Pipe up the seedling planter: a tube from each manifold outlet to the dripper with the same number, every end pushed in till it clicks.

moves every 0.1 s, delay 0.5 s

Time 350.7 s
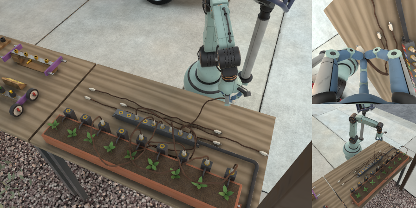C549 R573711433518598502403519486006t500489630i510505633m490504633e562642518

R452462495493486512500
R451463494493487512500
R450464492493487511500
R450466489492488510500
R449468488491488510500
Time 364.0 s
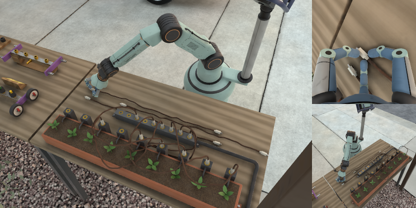C549 R402762500446582518578557474021t500481633i516509633m484509632e511668504

R499505500t500505500i495498500
Rt500499500i495498500m505498500
Rt500499500i499500499m502500499
R500505501500501500500t500502498i496498497m505499497
R499504501t500504498
R499500501
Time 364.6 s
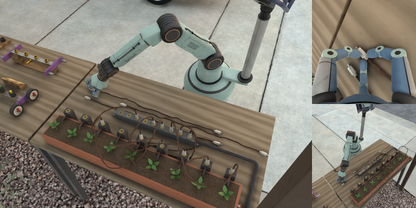C549 R402762500446582518578557474016t500484633i514507633m486507633e511668504

R500496500i496499498
R500491500i495498497m505499497
R500487500t500502500i494498497m505497497
R500485500i494497496m506497496
R500485500t500503499i493497496m507496496
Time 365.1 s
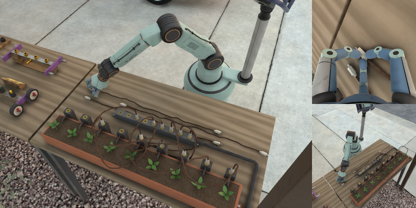C549 R403762500445582518578557474013t500484631i512506632m488505632e511668504

R500491500t500504498i492496495m508496495
R500497500t500505498m509496495
Rm509496494
Ri491496494
R500499500i491495494
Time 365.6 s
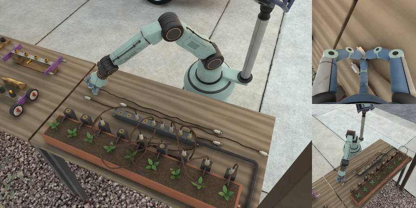C549 R402757501446582518578557474010t500486631i511506632m488506632e512666505

R499490500500503498500
R500480499500507495500
R504472495498512492500
R508466490497516489500
R514461484496519487500
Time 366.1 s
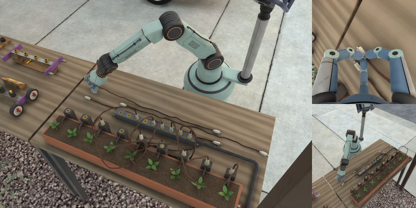C549 R402755501446582518578557474009t500488630i511506633m489506633e513665505

R519463480496520486500
R524467477495521485500i491496494m508495494
R527473474493522486500
R531481471492522486500
R534489468491521487500
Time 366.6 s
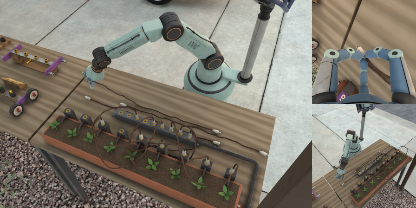C549 R404743499459588524578547459009t500488630i511506633m489506633e512667504

R536497467489521487500
R536503469489521488500
R536506469488521489500
R536509467487521490500
R537509467486521491500
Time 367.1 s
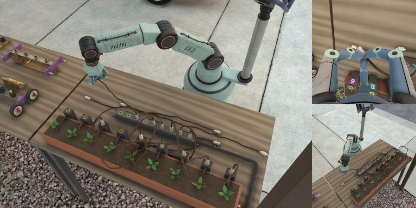C549 R419727485492597522564522426009t500488630i511506633m489506633e505675501

R536510468485521492500
R535511469485520494500
R532513470486519495500
R524515476488515497500
R515517481491510498500
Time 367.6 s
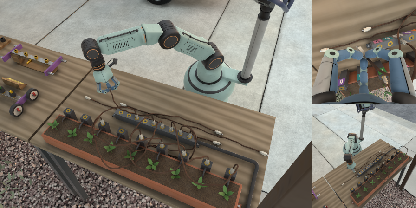C549 R438728465516599497531492405009t500488630i511506633m489506633e509672499

R508516486495506499500
R503514491497503499500
R500507496
R499502499
hold
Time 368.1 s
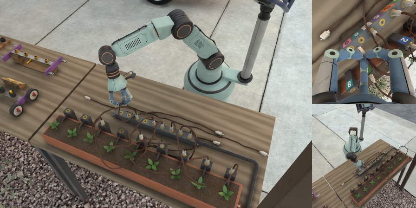C549 R455734448519592466496466406009t500488630i511506633m489506633e522660501

hold
R501507501
R502513502t500504498i491495493m509495493
R500512500
R498508498i490495493
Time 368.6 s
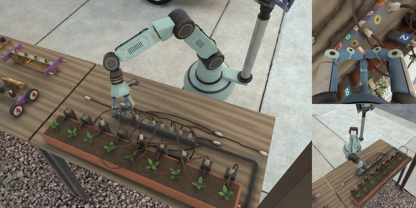C549 R457740443518590460491461408009t500488630i511506633m489506633e523660500

R498507497
R498506497500500501500
R501504501501500506500
R504502507501499511500
R507502510502498514500
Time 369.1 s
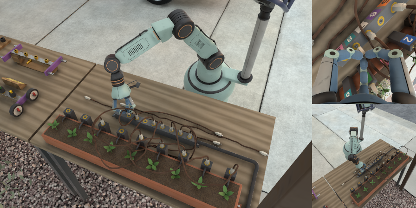C549 R457743443518590460491461408008t500489630i511506633m489506633e522661500

R507503510502498513500
R504503506501499508500
hold
R500503501501500500500
hold
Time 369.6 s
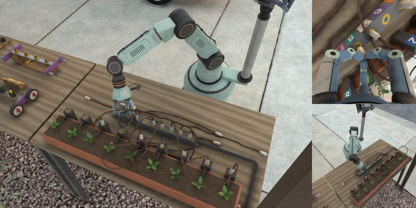C549 R457745443510591461494461408008t500490629i510507633m488506633e525659500

hold
hold
hold
hold
hold
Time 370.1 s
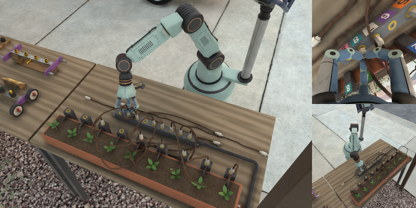C549 R458746446500593463500463407008t500489630i511506633m488506633e532654502

hold
R500504498t500506496i487493490m514493490
R500506498t500508495i485492488m516492488
R500508498m517492487
R500510498
R501511498m517491487
R501512499i484491488
R501513499
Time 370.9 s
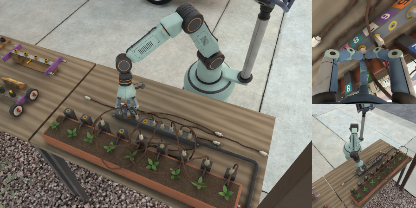C549 R458746446499593463500463407008t500489630i511506633m488506633e532655502

R501512499
R500513499
R500515499
hold
hold
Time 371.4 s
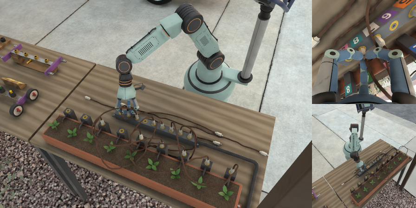C549 R458747446499593463501463407009t500489630i511506632m488506633e531655501

R500506499t500507497i485490489m517490489
R500499499t500503499i489493493m512493492
R500496500t500497501i498498497m503498497
R500494500t500492502i505503499m496503499
R500493502t500492502i506504500m495504500
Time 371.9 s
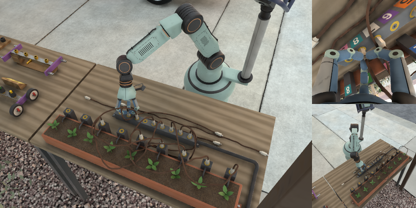C549 R458748446499593462501462407009t500490629i511507632m488507632e531655501

R500495503m494504501
R500497505m497502501
R500497506
hold
hold
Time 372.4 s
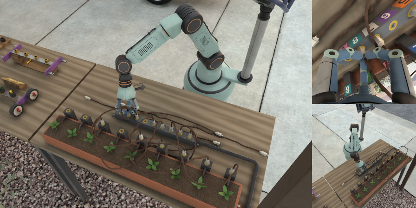C549 R458746445500593463500463407009t500487631i511506631m489506631e532655501

hold
R499495505
R500489510
R501484513
R504479516
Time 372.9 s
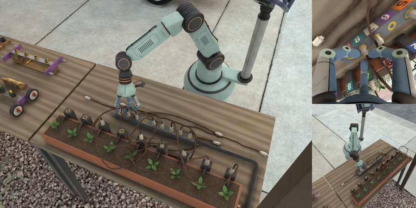C549 R458744448500593463500463407022t500480632i517509632m484510632e533654503

R509473517
R514468515
R516468513
R516472510
R514476508
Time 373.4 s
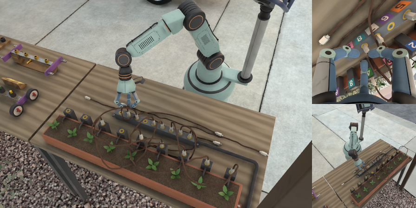C549 R458740451500593463501463407022t500480632i517509632m484510632e535652504

R511479507
R508485505
R506489504
R504494502
hold
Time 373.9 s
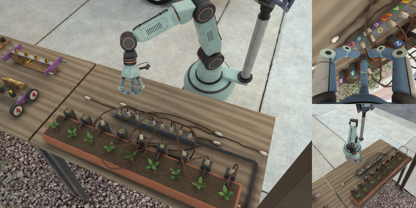C549 R466724459499593463500463407022t500480632i517509632m484510632e546647510

hold
hold
B500498500
B500493500
B501486500
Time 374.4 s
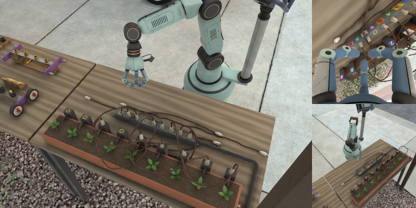C549 R470716461499593463501463407022t500480632i517509632m484510632e552645512

B501479500
B501473499
B501470499
B502468500
B502467500
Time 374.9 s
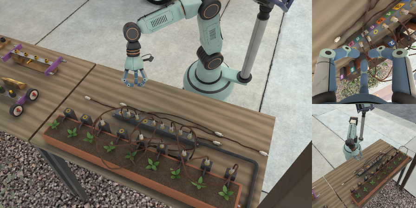C549 R469716462500593463501463407022t500480632i517509632m484510632e551645513

B501470499
R500500500 B501474499
B501479500
B501485500
B500492500
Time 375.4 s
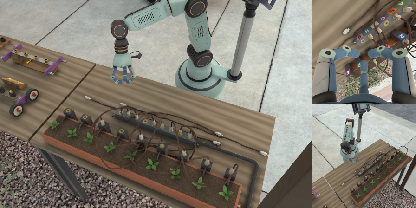C549 R454716468500593463500463407022t500480632i517509632m484510632e537645518

hold
hold
hold
hold
hold
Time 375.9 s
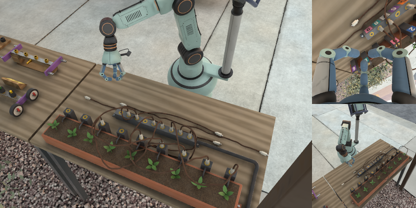C549 R442716473500593463500463407022t500480632i517509632m484510632e525645523

hold
R508501497504500500500
R518503493508500500500
R528504488513500501500
R535505485516500501500
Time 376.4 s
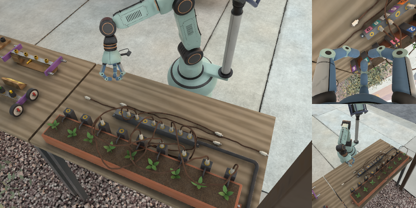C549 R443716473500593463500463407022t500480632i517509632m484510632e524645524

R543507482517500501500
R551508480517500500500
R555508479517502500500
R556509479515505500500
R551509480512513499500
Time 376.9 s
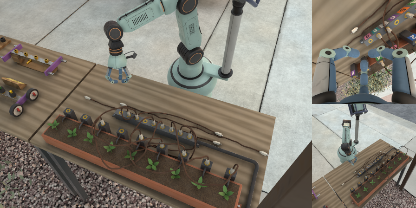C549 R452718469499597477500477403022t500480632i517509632m484510632e528644524

R544508483510520498500
R539508485509524497500
R536507486508525497500
R535506486506525497500
R535507486506525496500
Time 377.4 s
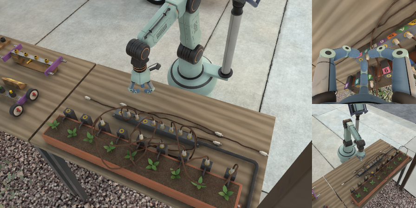C549 R480722458499600507494507400022t500480632i517509632m484510632e531644523

R535507487506525495500
R534507487505525495500
R534506488504525495500
R534506487504525495500
R534507487503525495500
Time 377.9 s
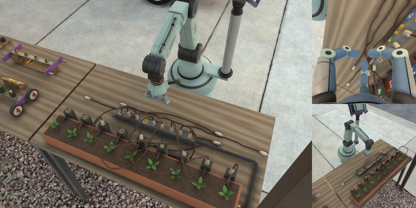C549 R501726450510597520452523415022t500480632i517509632m484510632e529646515

R535507487503526494500
R535506488502525494500
R535507488502525494500
R535507488501525494500
R535508488500526494500
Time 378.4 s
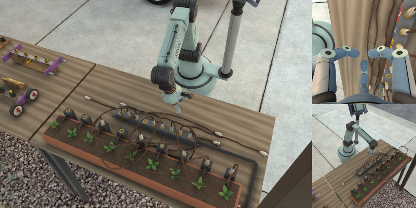C549 R521730442529594520422535449022t500480632i517509632m484510632e529649509

R535509488499526494500
R534511489499525494500
R532516489499525494500
R528520490498524495500
R521523493498521496500
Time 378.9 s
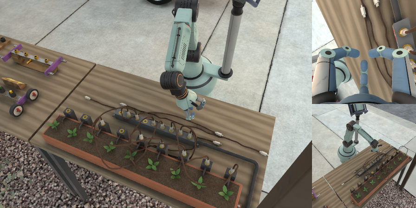C549 R540733434545589505411546491022t500480632i517509632m484510632e530648509

R511524497498516497500
R506521498498510498500
R503515498498505499500
R502508499
R500503500500501500500
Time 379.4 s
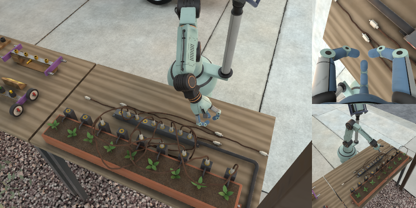C549 R558742426551584481422555530022t500480632i517509632m484510632e533647513

R500500500
hold
R501500500
R503504498
R506509496
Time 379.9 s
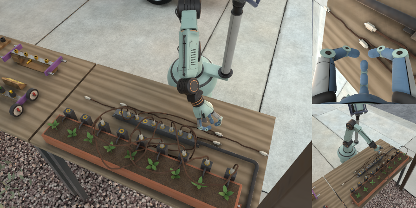C549 R561750425550582473428557539022t500480632i517509632m484510632e533647512

R510513494
R511515494
R510515494
R508513496
R504510498
R502507500
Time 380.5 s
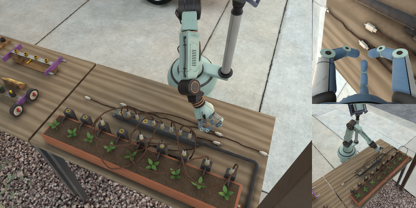C549 R562752424550582472428557539022t500480632i517509632m484510632e533648510

R501504500
hold
hold
hold
Rt500505500i496498500m504497500
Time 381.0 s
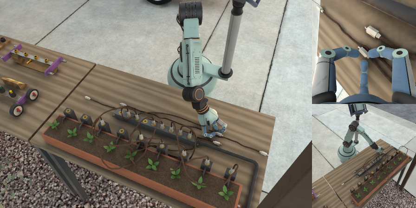C549 R566759421550582473428557539022t500480632i517509632m484510632e534650503

hold
Rt500505500i496498500m504497500
Rt500504500i496498500m504498500
Rt500504500i496498500m504498500
Rt500504500i496498500m504498500
Rt500504500i496497500m502499500
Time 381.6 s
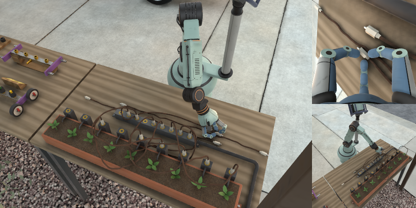C549 R567760421550582472428557539019t500483633i515509633m485509633e534651503

Rt500504500i501500500m500501500
Rt500505500i501501499
Rt500505500
R502500501t500500499i496498498m503498498
R505500505t500500498i494497498m505497497
